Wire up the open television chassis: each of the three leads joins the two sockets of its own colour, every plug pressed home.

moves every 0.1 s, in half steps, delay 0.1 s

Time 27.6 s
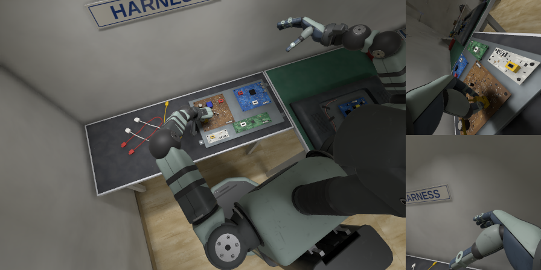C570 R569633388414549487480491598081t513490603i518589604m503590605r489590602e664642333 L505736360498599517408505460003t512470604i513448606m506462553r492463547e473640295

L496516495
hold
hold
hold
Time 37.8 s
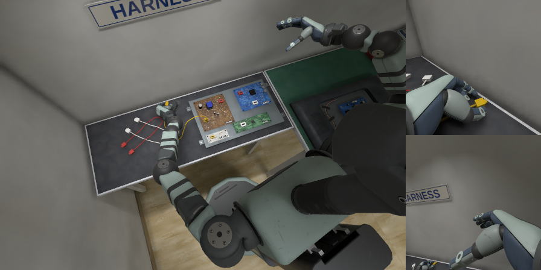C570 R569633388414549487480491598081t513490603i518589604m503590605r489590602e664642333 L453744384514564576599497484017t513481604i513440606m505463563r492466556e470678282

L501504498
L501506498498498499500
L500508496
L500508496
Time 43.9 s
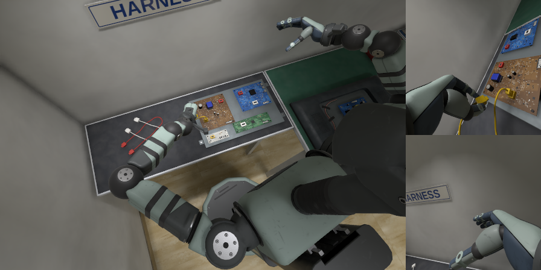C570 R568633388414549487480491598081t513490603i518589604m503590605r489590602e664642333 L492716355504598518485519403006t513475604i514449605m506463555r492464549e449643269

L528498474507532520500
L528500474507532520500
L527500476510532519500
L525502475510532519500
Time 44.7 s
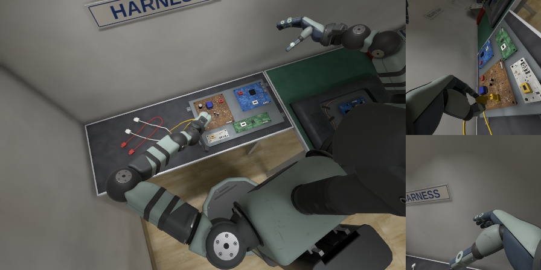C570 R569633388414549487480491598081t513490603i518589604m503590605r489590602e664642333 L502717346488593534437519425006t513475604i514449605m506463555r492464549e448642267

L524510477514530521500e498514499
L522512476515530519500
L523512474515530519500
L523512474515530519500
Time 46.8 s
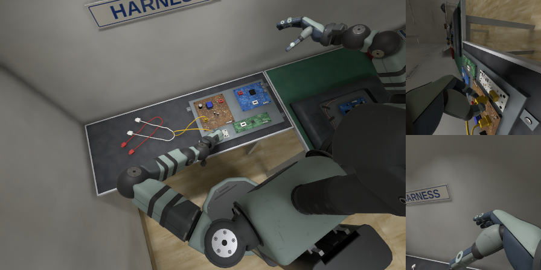C570 R568633388414549487480491598081t513490603i518589604m503590605r489590602e664642333 L514733338480578559406500467006t514475604i514449605m506463555r492464549e451653270

L501498498
hold
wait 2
L499500497t499494499i500505499r500501501
L500504500t499493498i500506498r500501500
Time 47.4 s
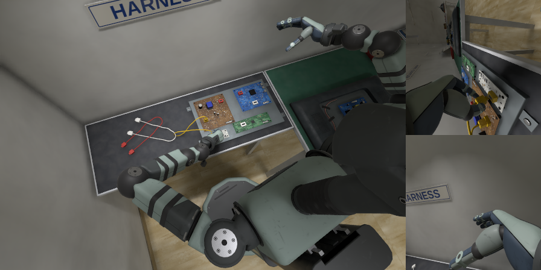C570 R569633388414549487480491598081t513490603i518589604m503590605r489590602e664642333 L514733338479577560406500467006t514475604i514449605m506463555r492464549e451654270

L500510500i501507498
L500510500t500493498i501508498m500500499r500500499
L500508500
Lt501492498r500499499
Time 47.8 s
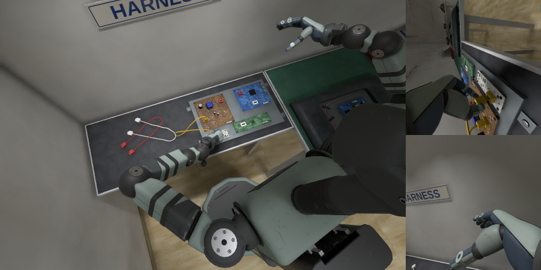C570 R569633388414549487480491598081t513490603i518589604m503590605r489590602e664642333 L514734338479577560406500467005t512474604i513449606m506463555r492465549e451655271

Lt502491498i502510497
L499502497t502489497i502511496m500499499r500499499
Lt502488496i502513495
Lt503486496i502514495r500500499
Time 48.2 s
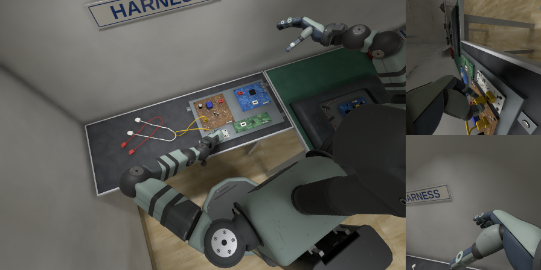C570 R569633388414549487480491598081t513490603i518589604m503590605r489590602e664642333 L514735338479577560406500467005t512474604i513450606m506463554r492464548e451655271

Lt503485495i503515494m500500499
hold
hold
L498502495
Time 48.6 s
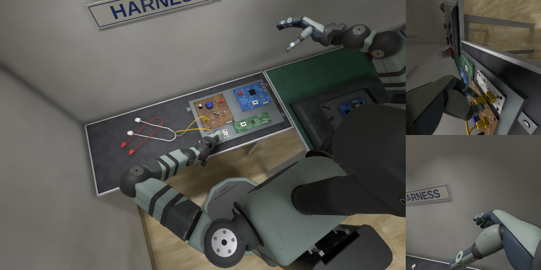C570 R569633388414549487480491598081t513490603i518589604m503590605r489590602e664642333 L514735338479577560406500467005t512473604i514450605m506462553r492464547e451655271

L497500489
L496500486
hold
hold
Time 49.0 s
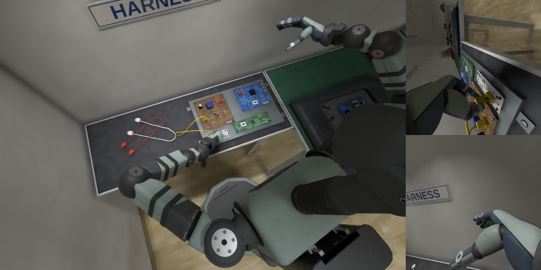C570 R569633389414549487480491598081t513490603i518589604m503590605r489590602e664642333 L514735337479577560406500467005t512473604i515450605m506462553r492464547e451655270

L501502498
L500500500
L500500500
Lt504485495
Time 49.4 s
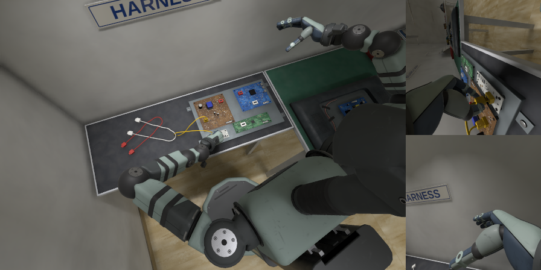C570 R568633388414549487480491598081t513490603i518589604m503590605r489590602e664642333 L514735337479577560406500467005t512473604i515450605m506462553r492464547e451655270

hold
hold
L500500496
L503500490
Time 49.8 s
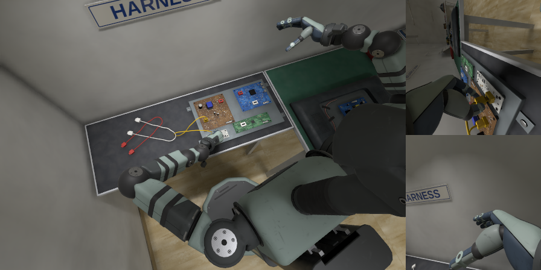C570 R568633388414549487480491598081t513490603i518589604m503590605r489590602e664642333 L514735337479577560406500467005t513473604i515450605m506462553r492464547e451655270

L503500490
L502500492
hold
L501500498
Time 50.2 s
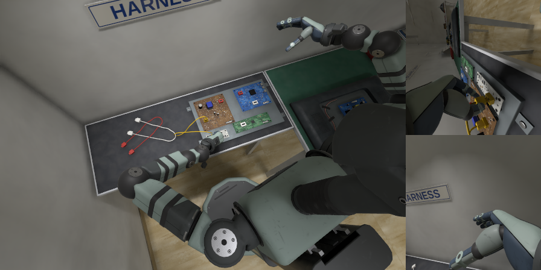C570 R568633388414549487480491598081t513490603i518589604m503590605r489590602e664642333 L514734336479577560406500467005t513474604i515450605m506462553r492464547e451655270

L500500500
hold
hold
hold
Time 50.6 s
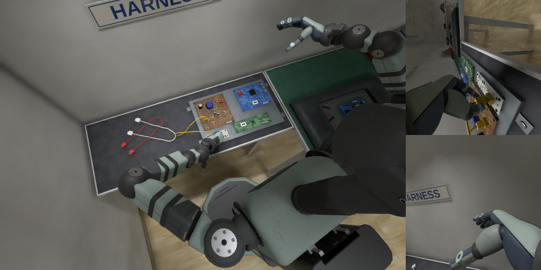C570 R568633388414549487480491598081t513490603i518589604m503590605r489590602e664642333 L514735336479577560406500467005t513474604i515450605m506462553r492464547e451655270

Lt504487496i500512496
Lt504488497i500511497
L498500499494500499500t504489497i500509497
L499498502481498494500t503490497i501509497
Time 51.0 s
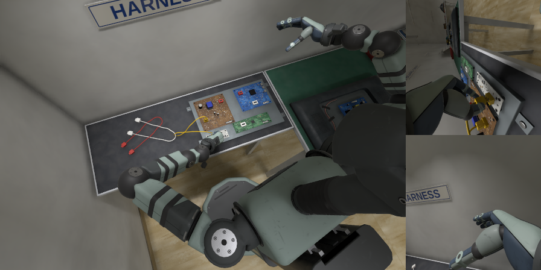C570 R568633388414549487480491598081t513490603i518589604m503590605r489590602e664642333 L514735336479578559406500467005t514473604i513450606m506462553r492464547e451655270

L500498504470496488500t502491497i501509497
L499498506466496488500i501508497
L497500505466498488500t501493498i501507498
L496500503466496488500t501492498i501508498
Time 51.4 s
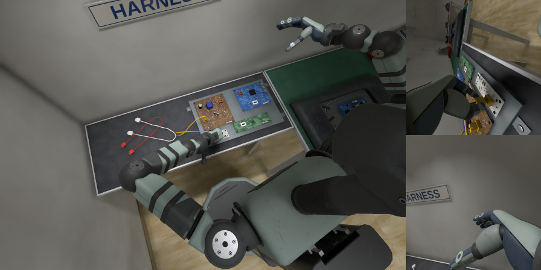C570 R568633389414549487480491598081t513490603i518589604m503590605r489590602e664642333 L514735337484590541406500465005t514474604i513450606m506462553r492464547e453649274

L496500503466496488500
L498500504466496488500
L498502504472498489500
L497502501485498494500
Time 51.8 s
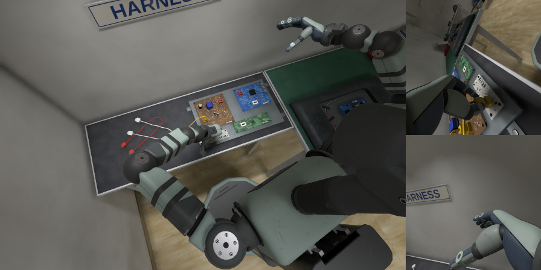C570 R569633388414549487480491598081t513490603i518589604m503590605r489590602e664642333 L514735338492598518407499462005t514473604i513449606m506462553r492464547e456645279

hold
hold
Lt501491498i502510497m500500501
L499502497502504501500t501484495i503517493r500500501
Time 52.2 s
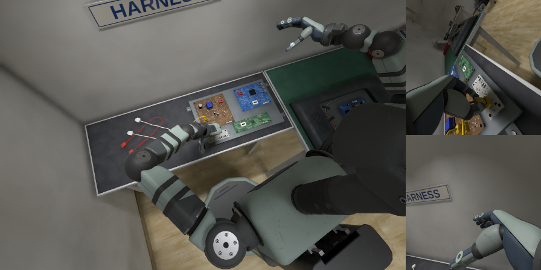C570 R568633388414549487480491598081t513490603i518589604m503590605r489590602e664642333 L514735338493599514408499461005t514473604i513449606m506462553r492464547e457645281

L499502497502508501500t502478491i505523489
Lt502478491i504523489
L499504497t502476490i505523489r500500499
Lm500500499
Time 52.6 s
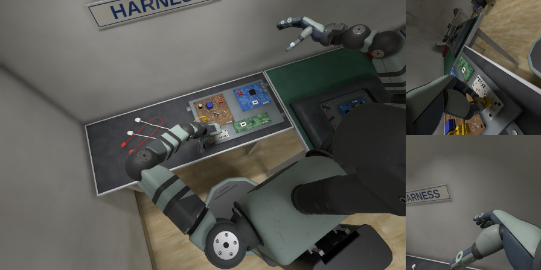C570 R569633389414549487480491598081t513490603i518589604m503590605r489590602e664642333 L514735338493599514407499464004t514473604i513450606m506462553r492464548e458644281

hold
hold
L500502496500504500500
L500502496502508501500
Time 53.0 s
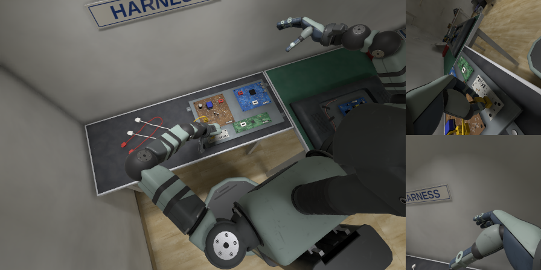C570 R569633388414549487480491598081t513490603i518589604m503590605r489590602e664642333 L514735338493599514407499464004t514473604i513450605m506462553r492464547e458644281

L499502497502510501500
hold
hold
hold
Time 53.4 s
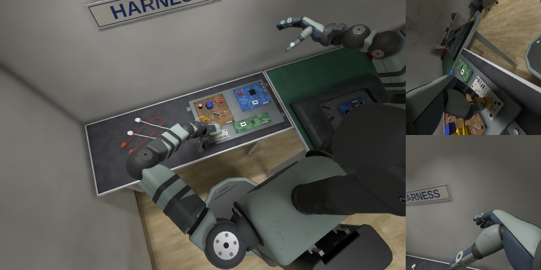C570 R568633388414549487480491598081t513490603i518589604m503590605r489590602e664642333 L514735338494599514405499469004t514473604i513450605m506462552r492464547e458644282

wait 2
L501504498503496499500
L503508499503482499500
L501512498498478499500
L501512498495492497500
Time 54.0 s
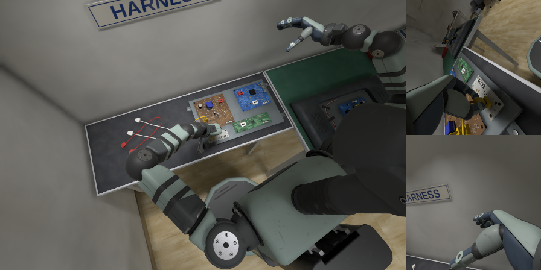C570 R568633388414549487480491598081t513490603i518589604m503590605r489590602e664642333 L514735338493599515407499464004t514473604i513451605m506462552r492464547e458645281

L498514499490508497500
L496514498492518498500
L493514496498520499500
L493516492506518501500
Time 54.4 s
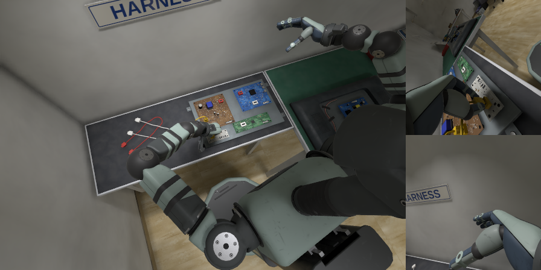C570 R569633388414549487480491598081t513490603i518589604m503590605r489590602e664642333 L514736338495599510406499465004t513473604i513451605m506462552r492464547e459645283

L495516488511508504500
L496516486515494506500
L499516490512482507500
L499514493507478504500
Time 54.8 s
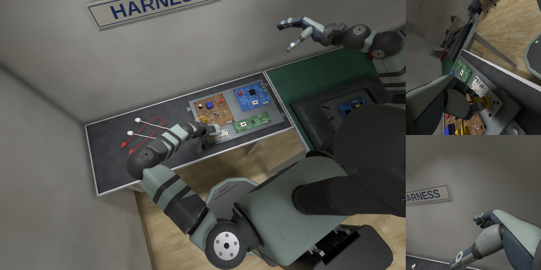C570 R569633388414549487480491598081t513490603i518589604m503590605r489590602e664642333 L514736337494598517404499470004t513472604i513450605m506462552r492464547e458644281

L499514497500484500500
L500514500494496499500
L497516501492506498500
L496516498494512499500
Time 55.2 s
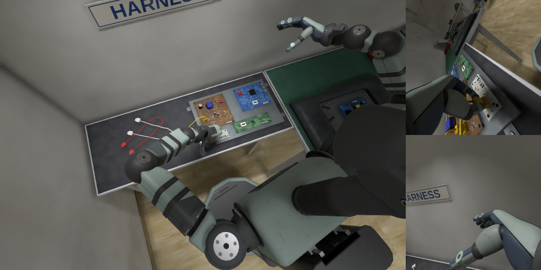C570 R569633388414549487480491598081t513490603i518589604m503590605r489590602e664642333 L514736337492598518408499460004t512472604i513450605m506462552r492464547e457645281

L496514495498510499500
hold
hold
Lt504475489i505526487
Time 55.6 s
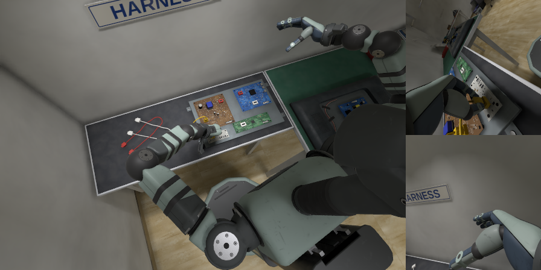C570 R569633388414549487480491598081t513490603i518589604m503590605r489590602e664642333 L514737338494599515406499466004t512472604i513450605m506462552r492464547e458645282

L496516495496502498500t504471486i506530484
L495516497492502493500t505470486
L495516497490500493500i506530483
L495518497t504471486i506531482
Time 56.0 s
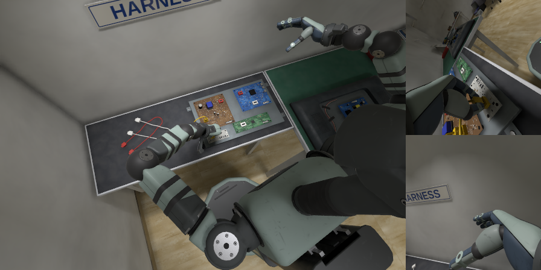C570 R569633388414549487480491598081t513490603i518589604m503590605r489590602e664642333 L514737338496599513406501467003t512472604i513450605m506462552r492464547e459645282

L497518494502500501500
L498518492511500504500
L497518489517500507500
L497518489519500508500
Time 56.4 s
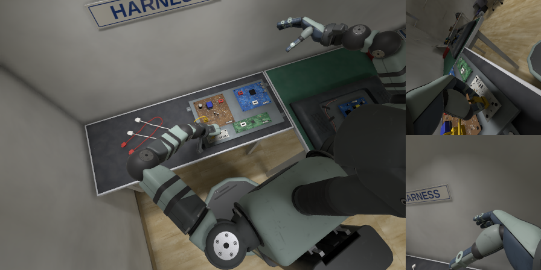C570 R569633388414549487480491598081t513490603i518589604m503590605r489590602e664642333 L514737338497599512406502466003t512472604i514450605m506462552r492464547e458646281

hold
hold
L496518498496502500500
L496518498492502498500
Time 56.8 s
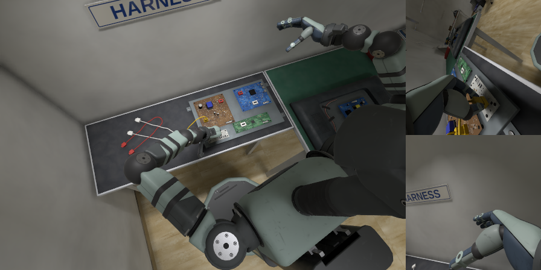C570 R569633388414549487480491598081t513490603i518589604m503590605r489590602e664642333 L514738337494597522406502466003t512472604i514451605m506462552r492464547e457646280

L496518500492500498500
L496518500492500498500
hold
hold
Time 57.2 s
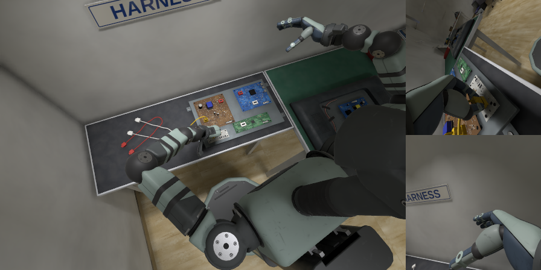C570 R569633388414549487480491598081t513490603i518589604m503590605r489590602e664642333 L514738337496598517406502466004t512473604i514451605m506462552r492464547e458646281

hold
hold
L495516497
hold
Li506530483
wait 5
L497506496t504473488i506528486
L497498496t504476490i505525488
L497496496498502499500t503479492i504523490
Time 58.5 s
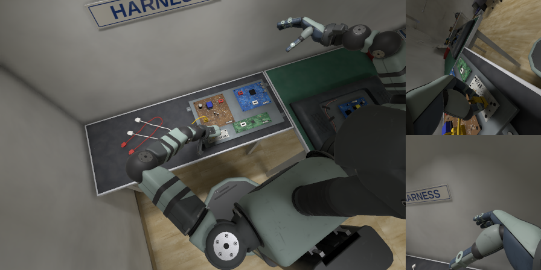C570 R569633388414549487480491598081t513490603i518589604m503590605r489590602e664642333 L514738337496599516406502466004t512472604i513451605m506462552r492464547e458646281

L497494496t503480493i504522491
Lt502484495i503519493
L499496497t502483494i503520492
Lt502482494i503521492
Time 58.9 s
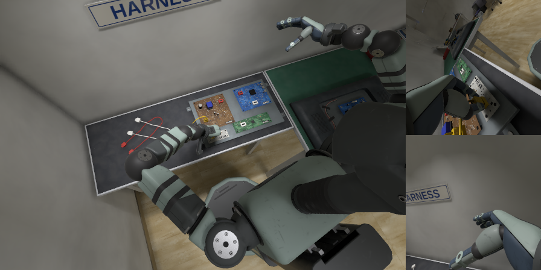C570 R568633389414549487480491598081t513490603i518589604m503590605r489590602e664642333 L514737337497599515406502467004t512473604i513450606m506462552r492464547e458645281

hold
hold
L499498497502500501500
hold
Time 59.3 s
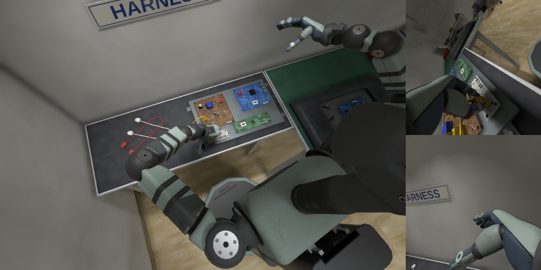C570 R568633389414549487480491598081t513490603i518589604m503590605r489590602e664642333 L513737337497599515406502467004t513473605i516450607m506462552r492464547e458645281

hold
L500500496500502500500t501483494i500520492
L499502497501506498500t501484494i500519492
Lt501489496i499514494m500500503r500500502
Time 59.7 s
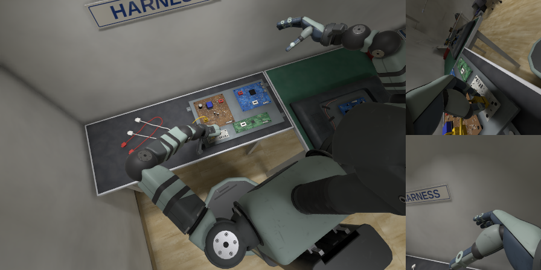C570 R569633389414549487480491598081t513490603i518589604m503590605r489590602e664642333 L514737337497599515405502468004t513473605i516450607m506462552r492464547e458645281

Lt500498499i498502498m500502506r500502505
Lt500505500i498493499m500501506r500501506
Lt500506500i499492499m499501505r500500505
Lt499506500i498492499m499500505r500501505
